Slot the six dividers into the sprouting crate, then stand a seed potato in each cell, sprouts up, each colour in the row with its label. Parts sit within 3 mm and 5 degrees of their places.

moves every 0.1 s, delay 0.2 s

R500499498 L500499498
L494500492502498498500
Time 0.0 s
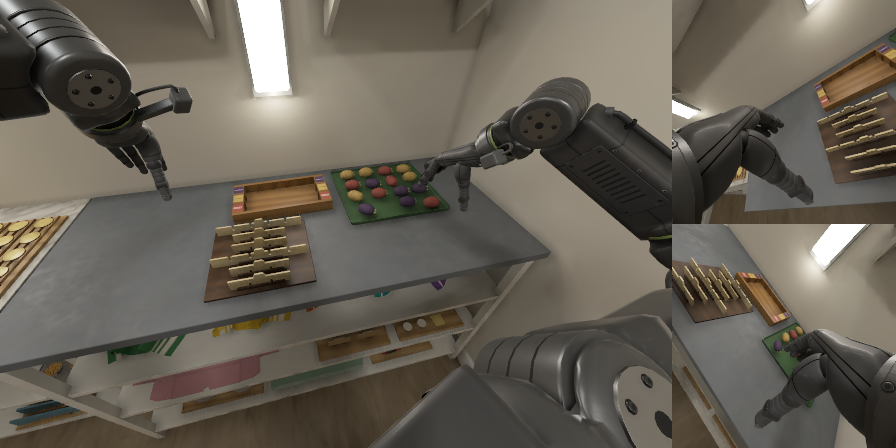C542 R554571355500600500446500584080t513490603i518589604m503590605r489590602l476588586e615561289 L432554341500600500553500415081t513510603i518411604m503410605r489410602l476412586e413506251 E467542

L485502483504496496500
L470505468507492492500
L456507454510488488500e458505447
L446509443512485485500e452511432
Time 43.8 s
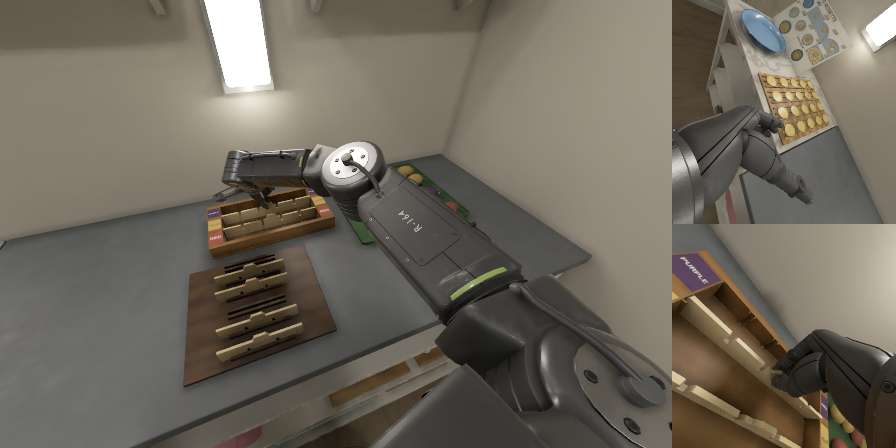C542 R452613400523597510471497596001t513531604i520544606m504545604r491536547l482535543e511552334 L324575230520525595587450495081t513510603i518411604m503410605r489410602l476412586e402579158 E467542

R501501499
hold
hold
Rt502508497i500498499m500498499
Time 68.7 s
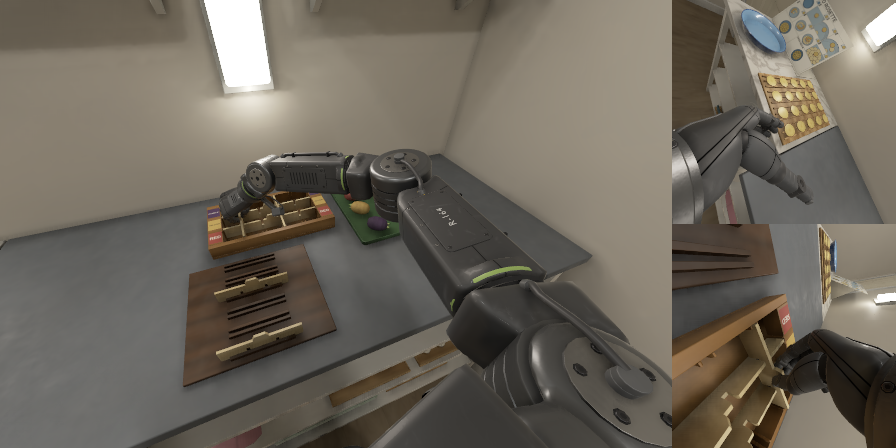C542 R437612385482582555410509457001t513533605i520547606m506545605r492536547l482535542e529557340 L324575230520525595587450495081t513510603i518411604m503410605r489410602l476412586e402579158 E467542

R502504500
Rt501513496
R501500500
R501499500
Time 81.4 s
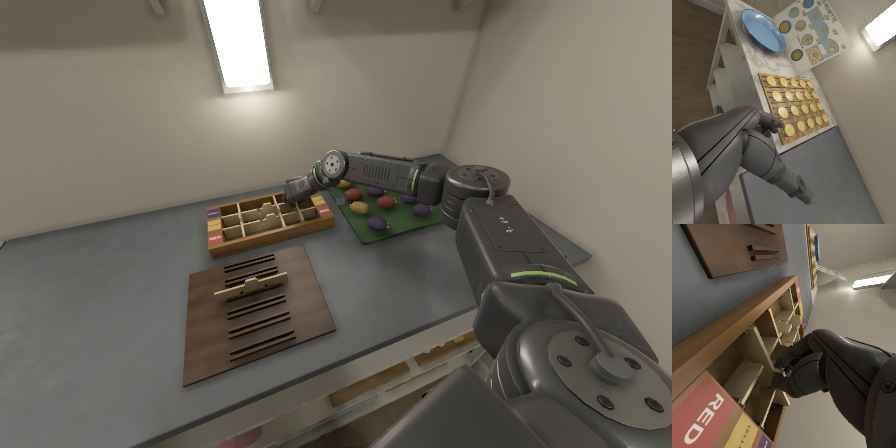C542 R473611400477581554407497464001t513532604i520545605m505545605r491535547l482535543e559563339 L324575229520525595587450495081t513510603i518411604m503410605r489410602l476412586e401579158 E467542

R501505500e496501501
Re497498501
hold
hold
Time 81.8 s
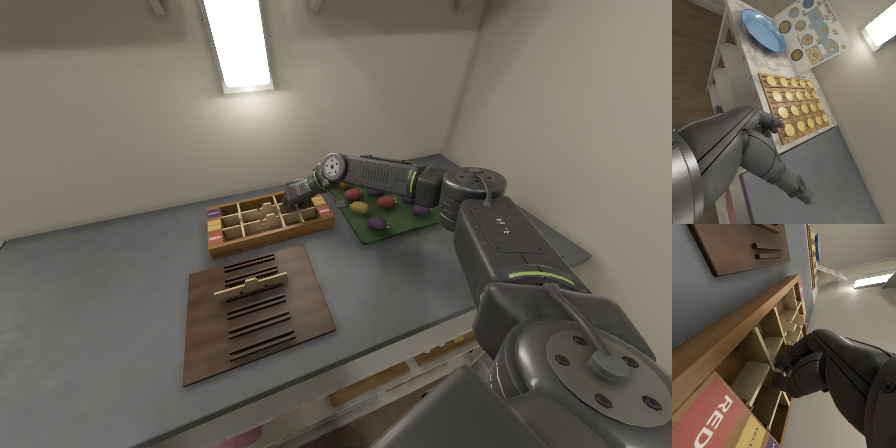C542 R473613400477581553407497464001t513532604i520544605m505545604r491535547l482535543e559563339 L324575230520525595587450495081t513510603i518411604m503410605r489410602l476412586e401579158 E467542

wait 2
Rt502506498i499496499m500497499
Rt500501500i500499500m500499500
Rt500499500i500501500m500501500
Rt500499500i500502500m500502500
Rt500498500i500503500m500503500
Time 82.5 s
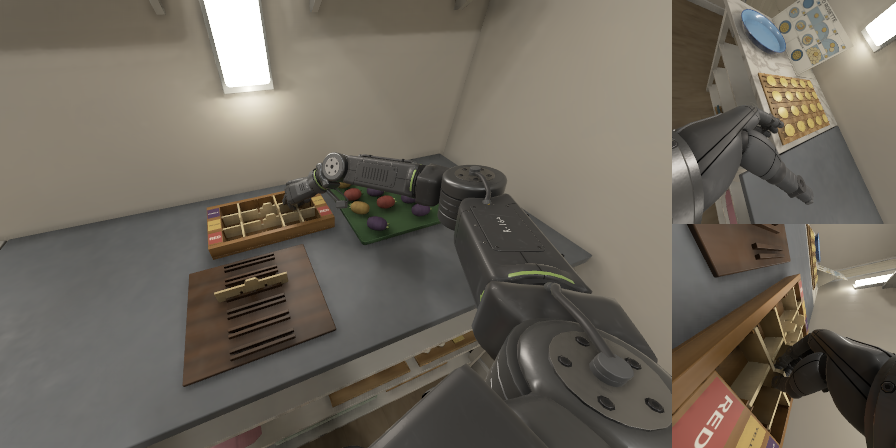C542 R473613400477581553407497464002t512530604i520545606m505545605r491535547l482535543e559563339 L324575230520525595587450495081t513510603i518411604m503410605r489410602l476412586e401579158 E467542

Rt500498500i500503500m500503500
Rt500493500i500509500m500508500r500499502l500499501
Rt500494500r500499505l500498504
Rm500506500r500499504l500499503
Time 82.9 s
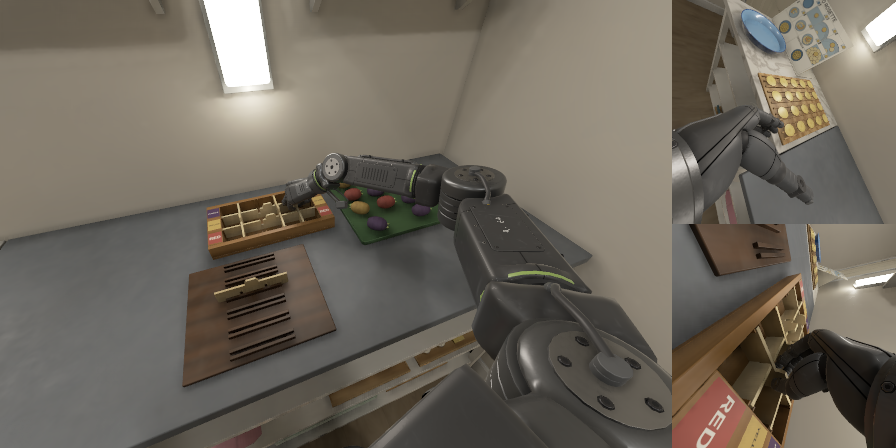C542 R473613400477581553407497464010t512527604i520550605m505550605r491535547l482535543e559563339 L324575230520525595587450495081t513510603i518411604m503410605r489410602l476412586e401579158 E467542

Ri500503500l501499504
Rr500500502l501499503
Rl501499503
R501499499r500500502
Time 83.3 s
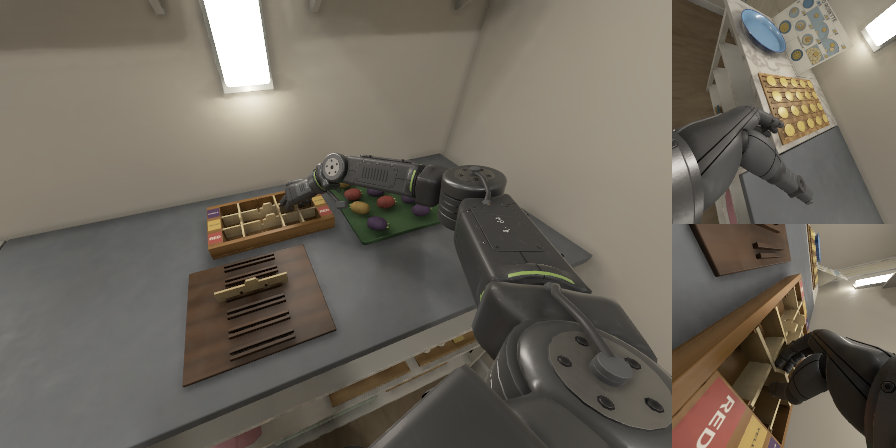C542 R473613400477581553407497464021t512523604i520556605m505556605r492534553l482533549e559563339 L324575230520525595587450495081t513510603i518411604m503410605r489410602l476412586e401579158 E467542

R501497499r500500502
R501491499l500500501
R501481499r500500502
R499471492499505500500r500500501
R495464477497515501500
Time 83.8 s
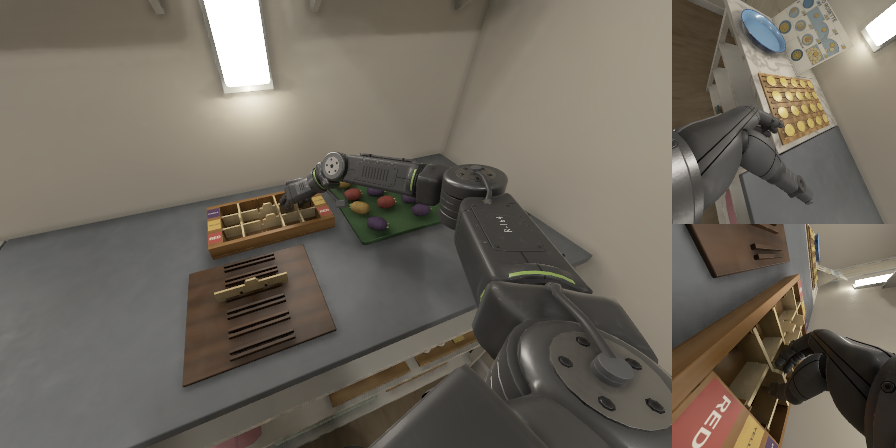C542 R473609400477581553407497464021t512523604i520556605m505556605r492534555l482533550e559562339 L324575229520525595587450495081t513510603i518411604m503410605r489410602l476412586e401579158 E467542

R491466463494525502500
R488475453492530503500
R487485450491532503500e501480499
R486491448491535503500
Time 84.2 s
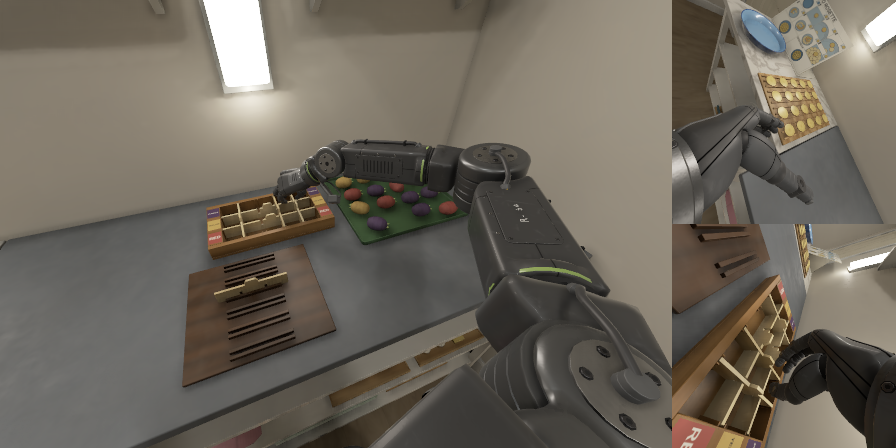C542 R471600390488584553401495487021t512523604i520556605m505556605r492534555l482533550e563550338 L324575230520525595587450495081t513510603i518411604m503410605r489410602l476412586e401579158 E467542

R484491445491539504500
R483491440491543505500
R482492437491546505500e456491507
R482495435490546505500e442478504
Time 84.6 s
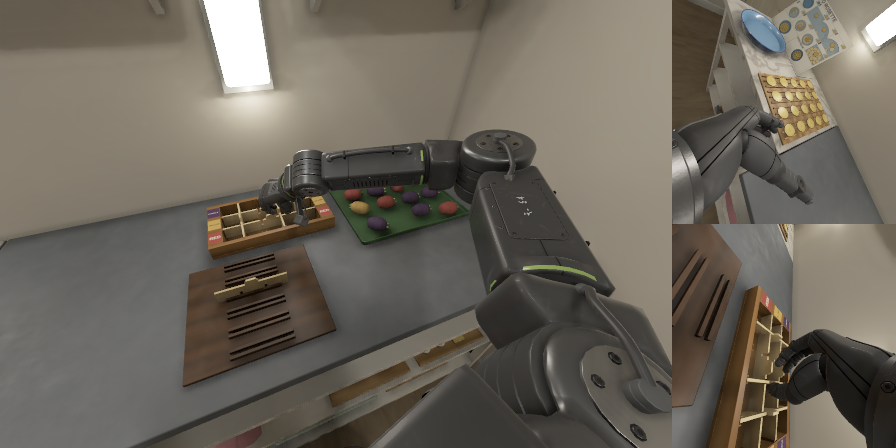C542 R466598371507590544405493530021t512523604i520556605m505556605r492534555l482533550e559549339 L324575230520526595587450495081t513510603i518411604m503410605r489410602l476412586e401579158 E467542

R482498434489546504500e428458496
R483502435489545503500e420438483
R485504437490545502500e416430469
R490510449492539502500e426443465
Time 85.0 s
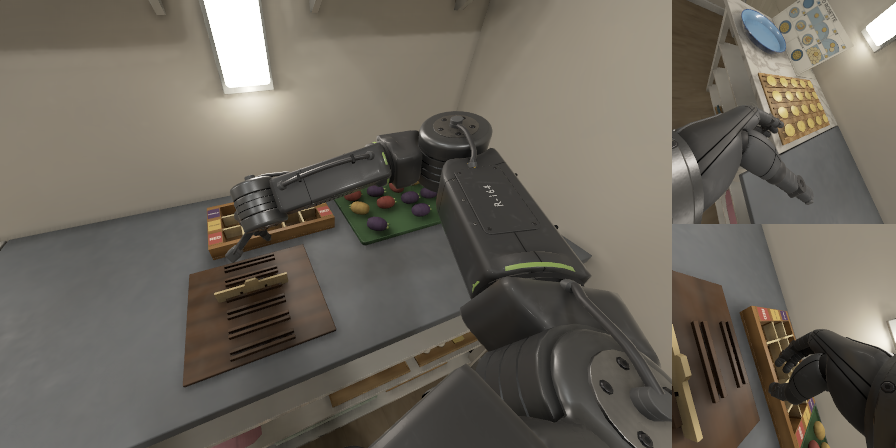C542 R459598345521595522438496578021t512523604i520556605m505556605r492534555l482533550e538537339 L324575230520526595587450495081t513510603i518411604m503410605r489410602l476412586e401579158 E467542

R495518465495527501500e445467471
R499520482497516500500e465486482
R500515493498507500500e481496491
hold
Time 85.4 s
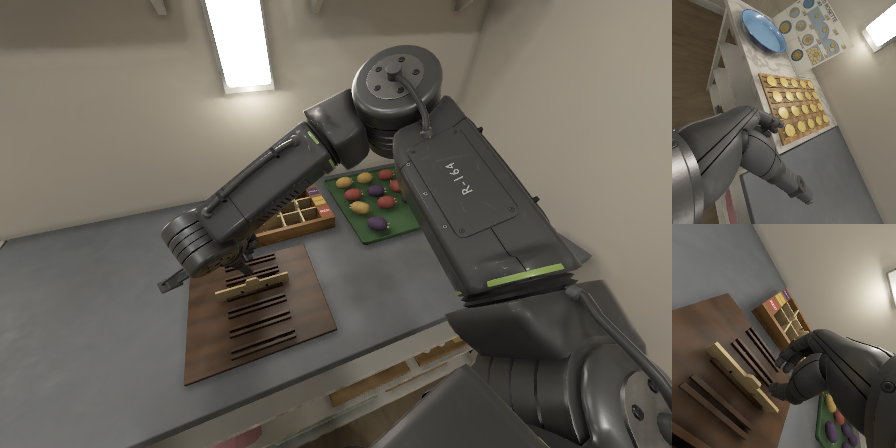C542 R457603334524597510465499594021t512523604i520556605m505556605r492534555l482533550e518523330 L324575230520525595587450495081t513510603i518411604m503410605r489410602l476412586e402579159 E467542

R501502499
hold
hold
hold
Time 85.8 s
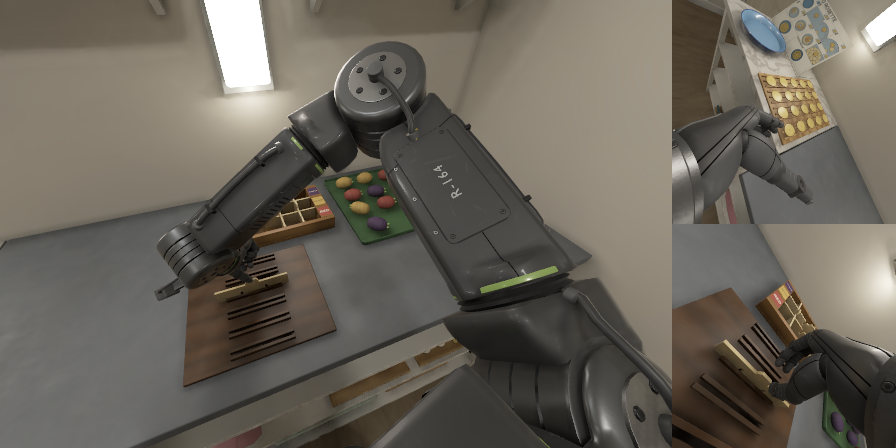C542 R456605334524597509466500594021t512523604i520556605m505556605r492534555l482533550e516523329 L324575230520525595587450495081t513510603i518411604m503410605r489410602l476412586e402579158 E467542

hold
R502508500e494500497
R502517499e488500494
R501521499e487503495
R501520499e489507498
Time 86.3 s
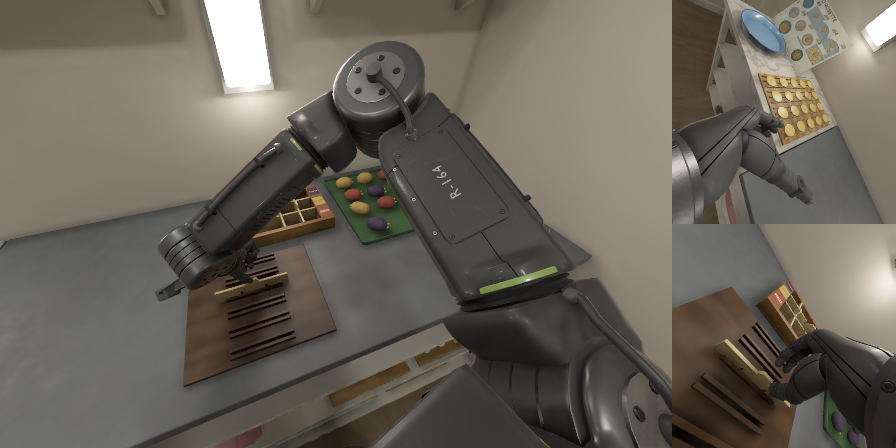C542 R456607334524597509465500594021t512523604i520556605m505556605r492534555l482533550e515522328 L324575230520525595587450495081t513510603i518411604m503410605r489410602l476412586e401579158 E467542

R502513500e493507500
R502507500
hold
hold
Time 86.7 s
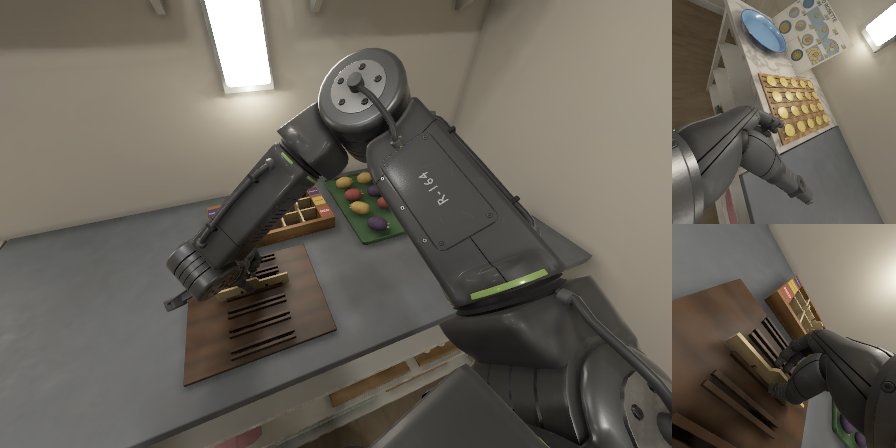C542 R457612334524597509466500594021t512523604i520556605m505556605r492534555l482533550e512524328 L324575230520525595587450495081t513510603i518411604m503410605r489410602l476412586e402579158 E467542

hold
Rt500502500i500497500m500498501
Rt500505500i500494500m500496500
Rm500495500
Rt500504500i500494500m500495500
Rt500504500i500494500m500495500
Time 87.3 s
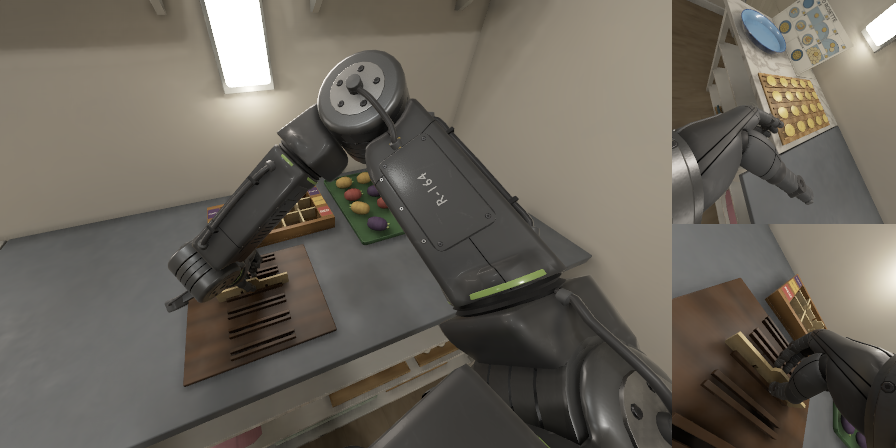C542 R457613334524597509466500594015t512525604i520552606m505554605r492534555l482533550e512524328 L324575230520525595587450495081t513510603i518411604m503410605r489410602l476412586e402579158 E467542

Rt500504500i500494500m500495500
Rt500504500i499493500m500495500
Rt500504500m500495500
Rt500499500i499499499m500495500
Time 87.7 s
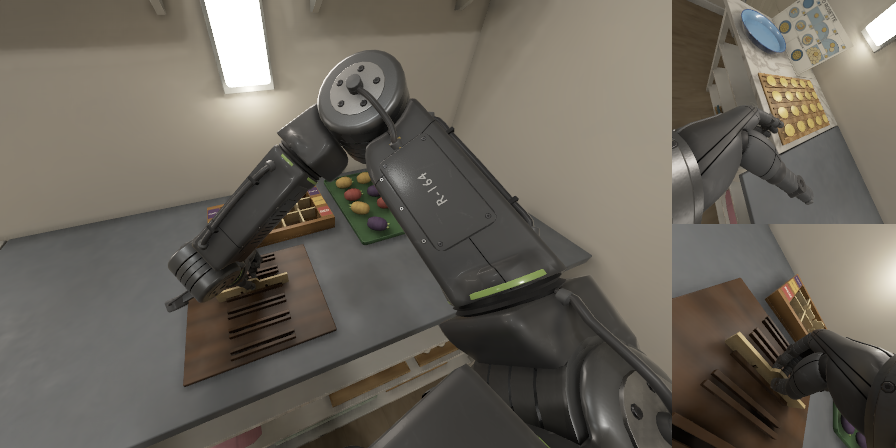C542 R457612334524597509466500594004t512530604i521546606m505547605r492534555l482533550e512524328 L324575230520525595587450495081t513510603i518411604m503410605r489410602l476412586e402579158 E467542

Rt501505498i499496498m500499499
Rt501511496i499495498m500498498r500500498l500500498
Rt502515495i499494498m500498497l501500498
R501498499t501513496i498493498m500496498r500500497
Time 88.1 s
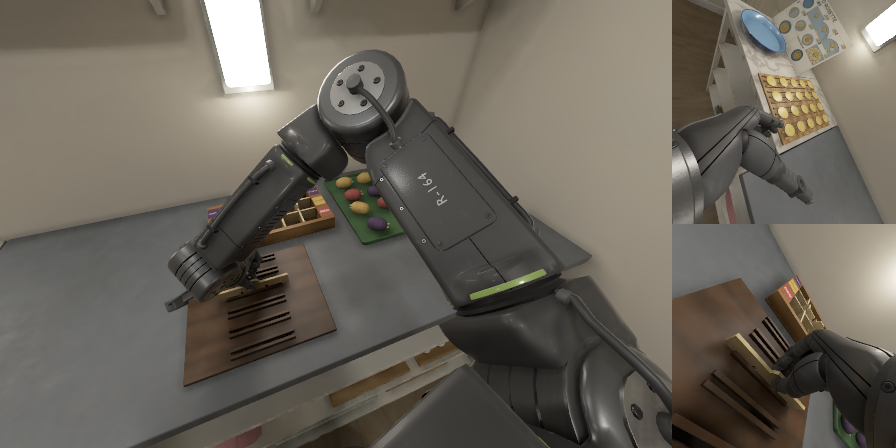C542 R457612334524597509466500594002t513530605i520544605m505544605r492534555l482533550e512524328 L324575230520525595587450495081t513510603i518411604m503410605r489410602l476412586e402579158 E467542

R501492499i498492497l501500498
R501484499t501511496m499495497r500500498
R502469500m499495497r500500498l500500498
R501457503500498500500e515475493
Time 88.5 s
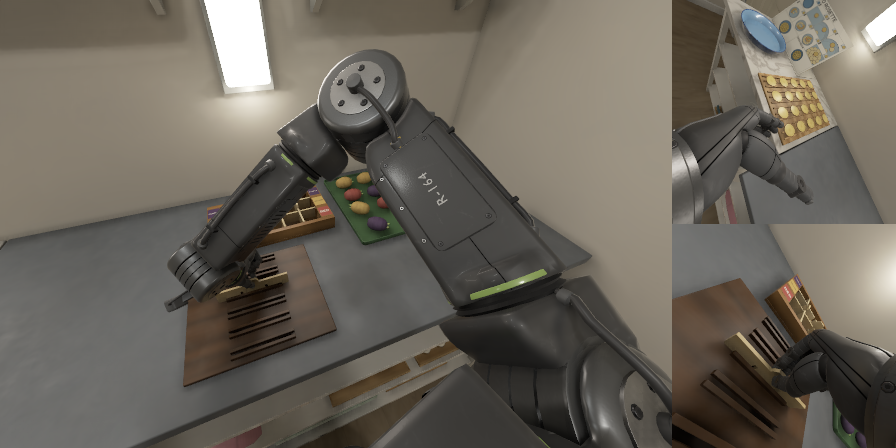C542 R456610333524597509465500594001t513532604i521544606m505545605r492534552l483533547e513523328 L324575230520525595587450495081t513510603i518411604m503410605r489410602l476412586e402579158 E467542

R499453516501487500500r500500498l500500498e525471494
R497457530501475499500e536477500
R496469543501464499500i498494498m500495498r500500498l500501498e545497513
R496481551502458499500e551518524
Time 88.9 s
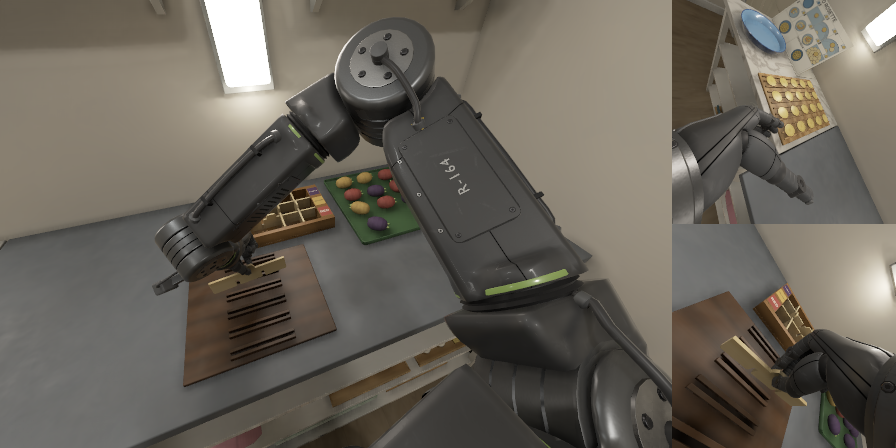C542 R456596338523596512454500589001t512531604i521544606m505545605r492533550l482533545e521515327 L324575230520525595587450495081t513510603i518411604m503410605r489410602l476412586e402579159 E467542

R496490555503455500500e549528525
R496495556503455500500i498493497r500501499l500501499e542529521
R496497556503455500500e534534518
R496498556503454500500e524536516
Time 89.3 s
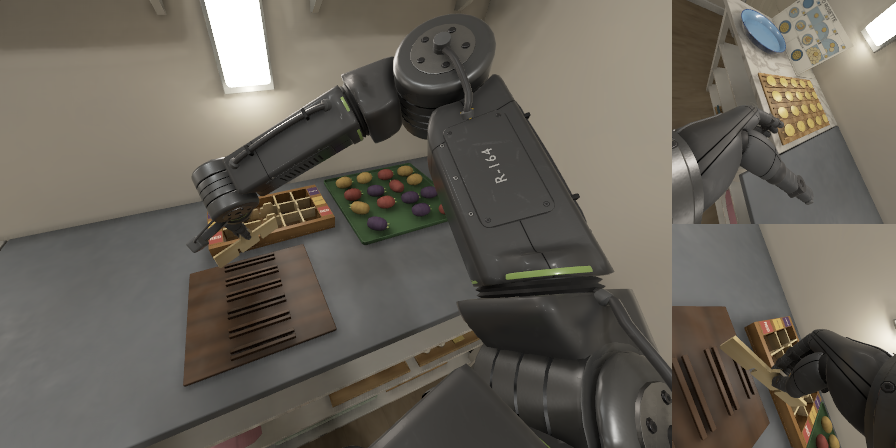C542 R454591353517596522421500561001t512532604i520544606m506546605r492533548l482534544e537521333 L324575230520525595587450495081t513510603i518411604m503410605r489410602l476412586e401579158 E467542

R496499558503454500500
R496500559503455501500r499501499
R495504558503456502500
R496510553502459502500
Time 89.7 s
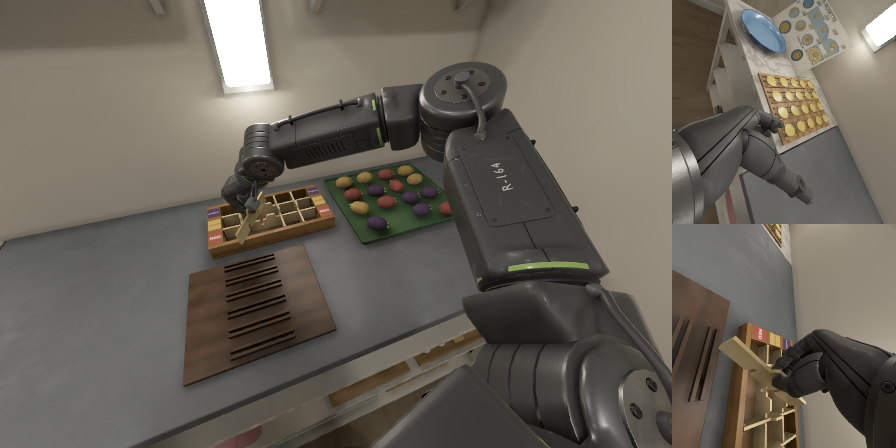C542 R451590375503595531400502506000t512532604i520544606m506546605r492535547l482535543e542534339 L324575230520525595587450495081t513510603i518411604m503410605r489410602l476412586e401579158 E467542

R498520538502468502500
R500526522501480502500
R501521509501490502500
R501511503501496501500
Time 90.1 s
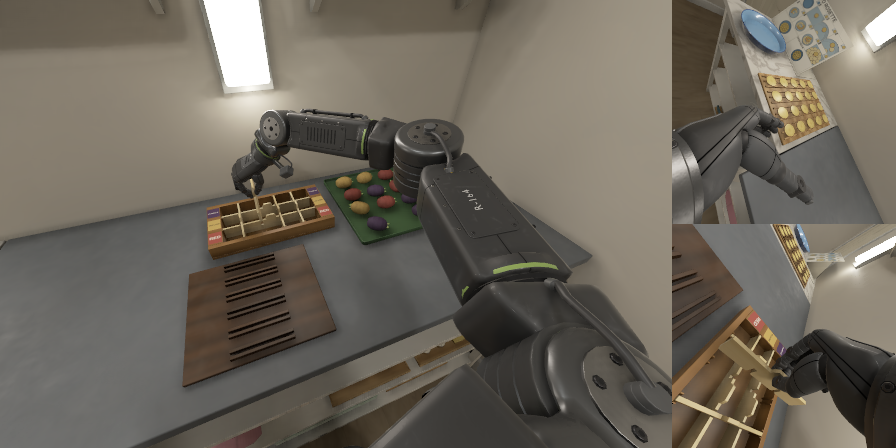C542 R449594389490595531405501469000t512532604i520544606m506546605r491535547l482535543e533550340 L324575229520526595587450495081t513510603i518411604m503410605r489410602l476412586e401579158 E467542

hold
R502501499501500500500
hold
hold
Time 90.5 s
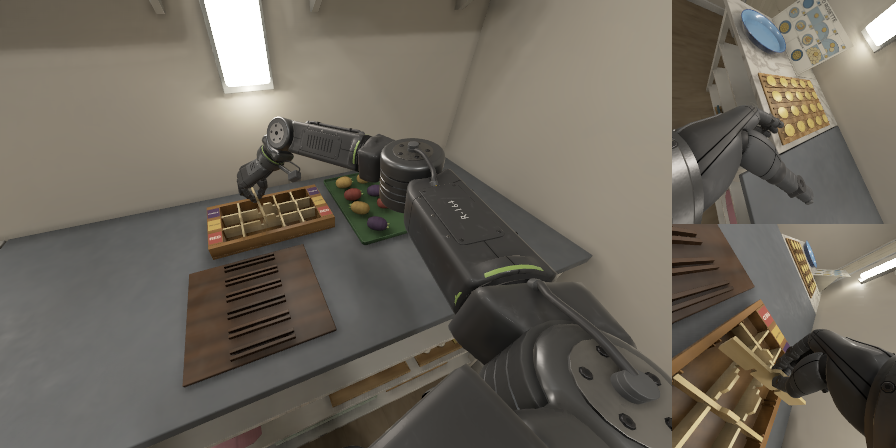C542 R449599391488594531407500464000t512532604i520544606m506546605r491535547l482535543e532552340 L324575229520525595587450495081t513510603i518411604m503410605r489410602l476412586e401579158 E467542

hold
R501502499499503503500
R501506499498506506500
R501508499498507507500
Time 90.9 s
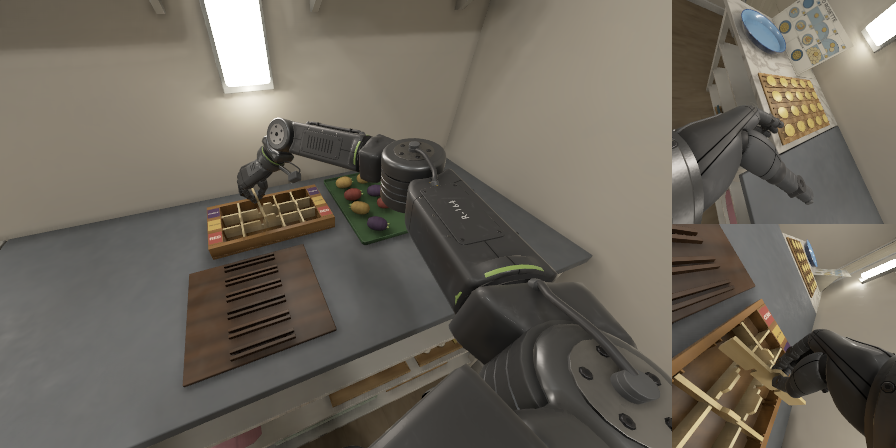C542 R449599390488594531407500464000t512532604i520544606m506546605r491535547l482535543e533553340 L324575229520525595587450495081t513510603i518411604m503410605r489410602l476412586e401579158 E467542

R502508499498506507500
R501506499499504505500
R501505499
R501504499
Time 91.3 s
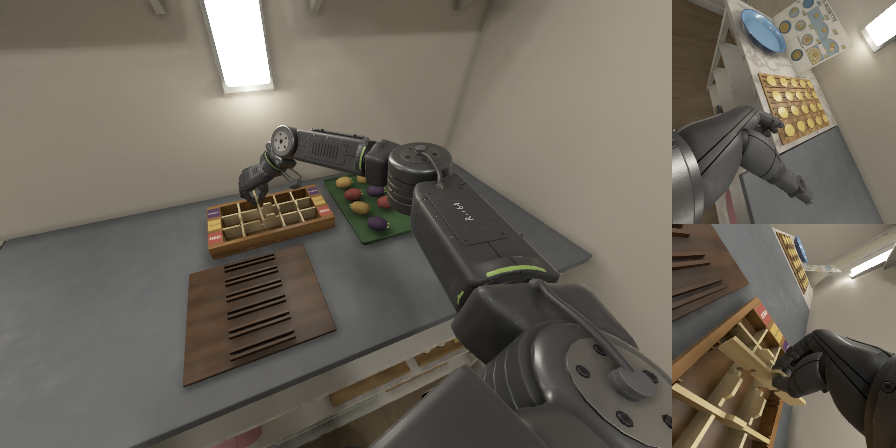C542 R449602390483594530405492471000t512532604i520544606m506546605r491535547l482535543e536555341 L324575229520525595587450495081t513510603i518411604m503410605r489410602l476412586e401579158 E467542

R501504499t503511496i498494498m499494497r500501500
R502505499
R502505499
hold
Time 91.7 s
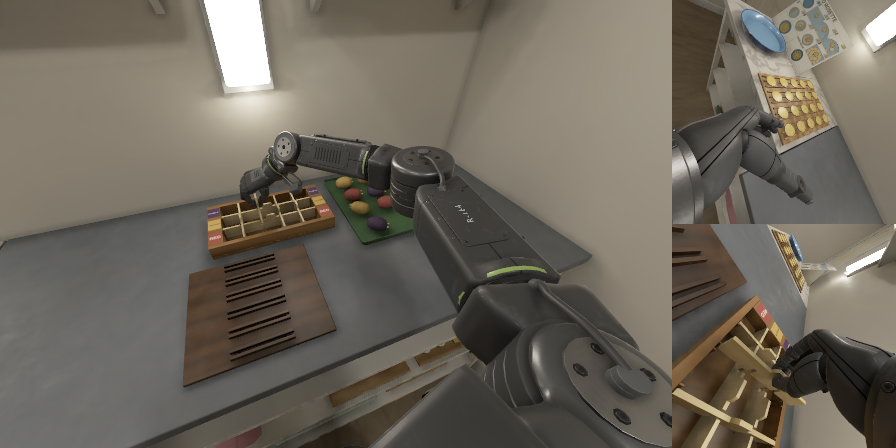C542 R449603390482594530404491472001t512532604i520544606m505546605r491536547l482535543e537556341 L324575229520525595587450495081t513510603i518411604m503410605r489410602l476412586e401579158 E467542

hold
hold
hold
hold
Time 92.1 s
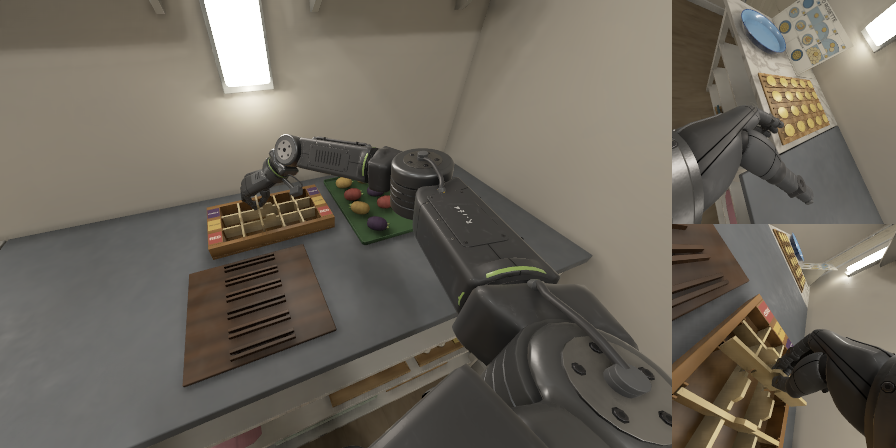C542 R449604390482594530404491472001t512532604i520544606m505546605r491536547l482535543e537557341 L324575229520525595587450495081t513510603i518411604m503410605r489410602l476412586e401579158 E467542

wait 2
R501500499498499500500
R501501498497499499500
R501503499496499499500
R501503500496499499500
R501504501496500499500
R501503501496500499500
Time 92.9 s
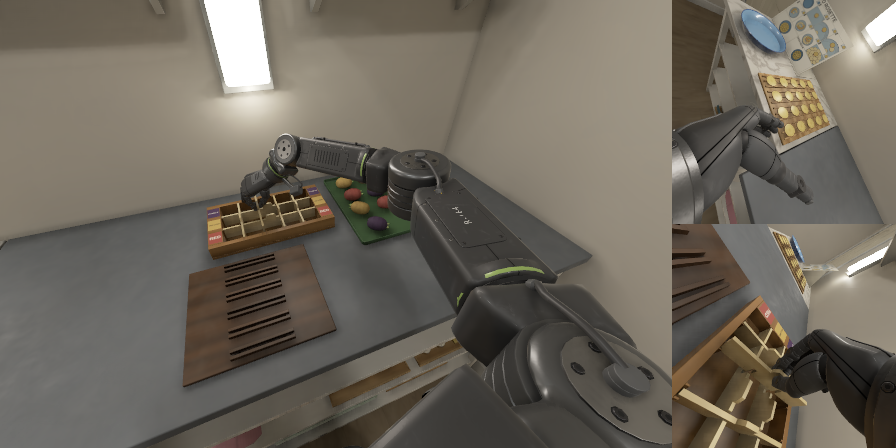C542 R449605390483595526405491471001t512532604i520544606m505546605r491536547l482535543e535558340 L324575229520525595587450495081t513510603i518411604m503410605r489410602l476412586e401579158 E467542

R501502500497500499500
hold
hold
hold
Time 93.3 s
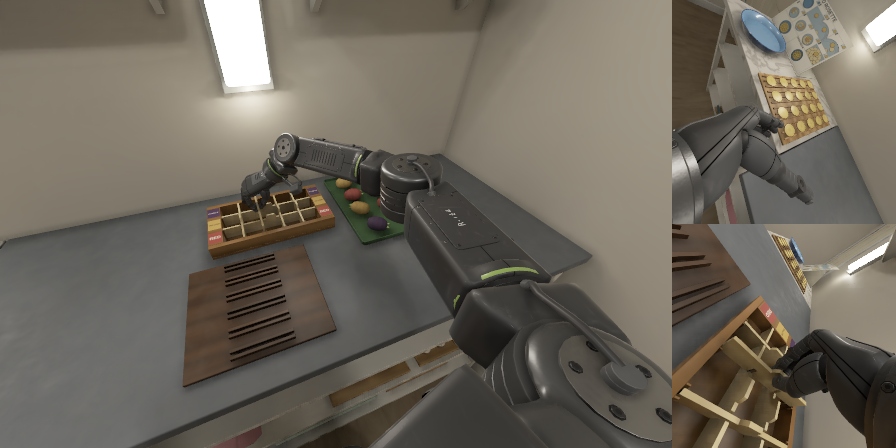C542 R449606390484596523405491471001t512532604i520544606m505546605r491536547l482535543e532558340 L324575229520525595587450495081t513510603i518411604m503410605r489410602l476412586e402579158 E467542

hold
R501502499501500500500e499498499
R501504499
R501506499
R502506500
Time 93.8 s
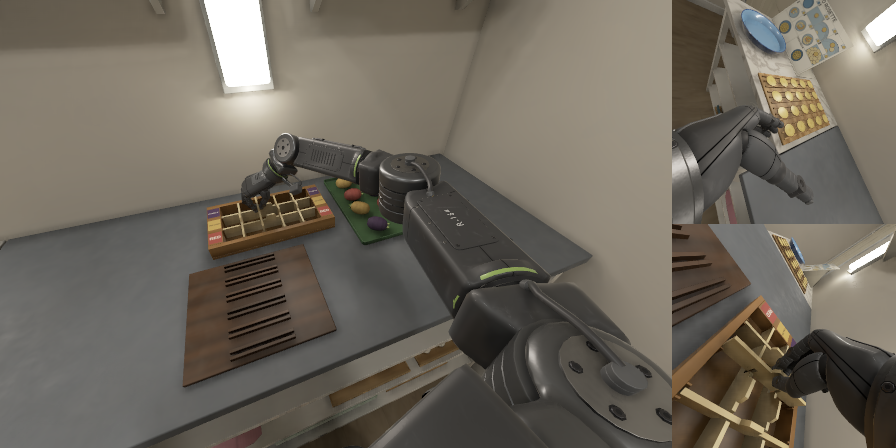C542 R449607390484596523405491471001t512532604i520544606m505546605r491536547l482535543e532558340 L324575229520525595587450495081t513510603i518411604m503410605r489410602l476412586e402579158 E467542

R502507500499500500500
R501507500498500499500
R501507500
R501506500
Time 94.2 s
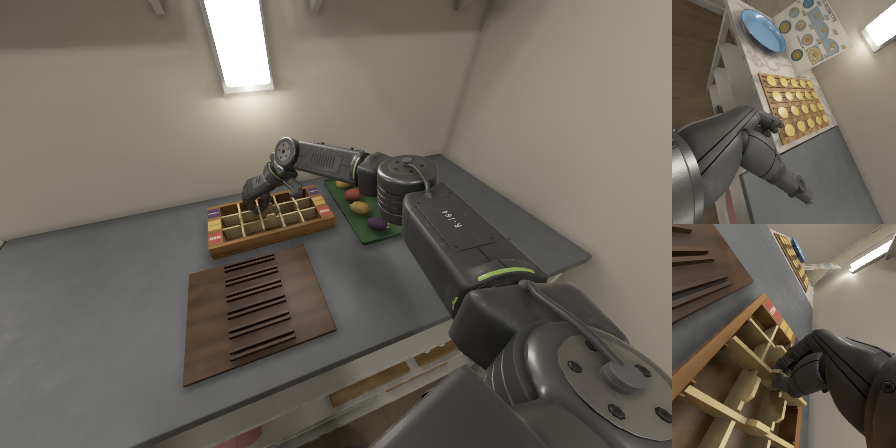C542 R449610390485596522405491471001t512531604i520544606m505546605r491536547l482535543e531559340 L324575229520525595587450495081t513510603i518411604m503410605r489410602l476412586e401579158 E467542

R501506500
R501506500
R502505499499500500500
R501503499
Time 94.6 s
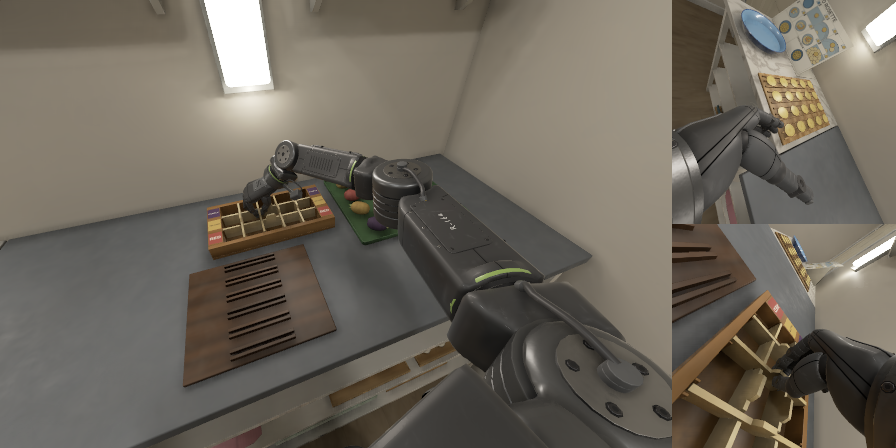C542 R449612391485597521405492471001t512531604i520544606m505546605r491536547l482535543e529561339 L324575229520525595587450495081t513510603i518411604m503410605r489410602l476412586e401579158 E467542

hold
hold
R501500500
hold
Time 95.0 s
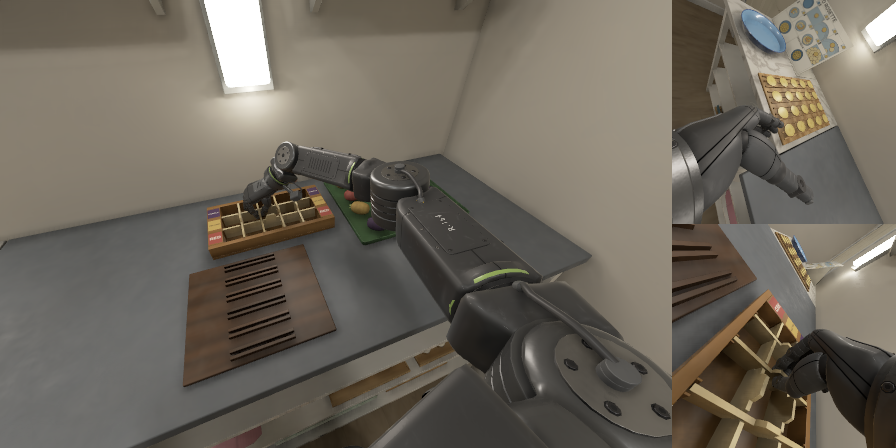C542 R448613391485597521405491471001t512531604i520544606m505545605r491536547l482535543e529561339 L324575230520525595587450495081t513510603i518411604m503410605r489410602l476412586e401579158 E467542

hold
R502500499
hold
hold
Ri499495498
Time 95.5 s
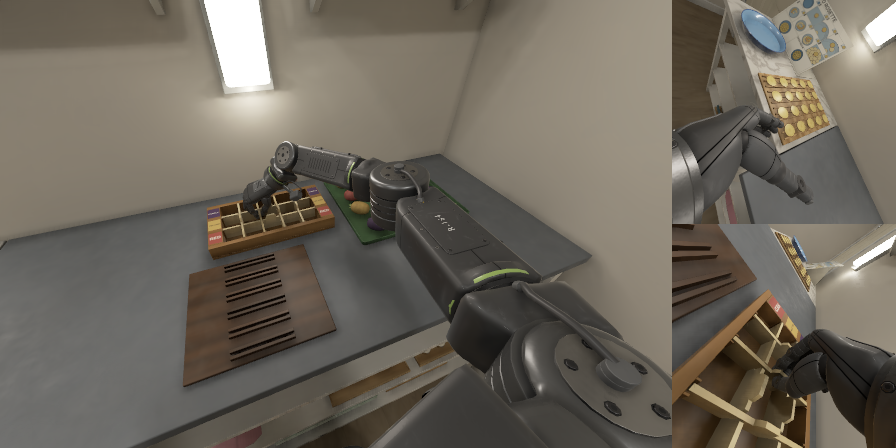C542 R449613390485597521405491471001t512531604i520544606m505545605r491536547l482535543e529561339 L324575230520525595587450495081t513510603i518411604m503410605r489410602l476412586e401579158 E467542

Rt501505498i500498499m500497498
Rt500499500i499500500m500501500
Ri500501500
Rt500499500i500502500m500502500
Rt500498500i500502500m500502500
Rt500497500i500503500m500503500
Rt501492500i500511500m500508500r500499503l500499503
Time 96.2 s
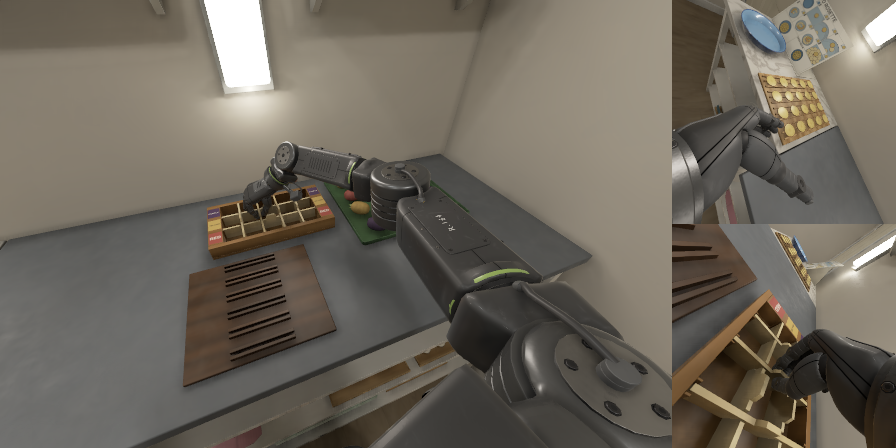C542 R449613390485597520405492471004t512529604i520545606m505547605r491536547l482535543e529561339 L324575229520525595587450495081t513510603i518411604m503410605r489410602l476412586e401579158 E467542

Rt501494500
Rm500506500r500498504l501498503
Rt500499500r500499504l501499504
Rr500499504
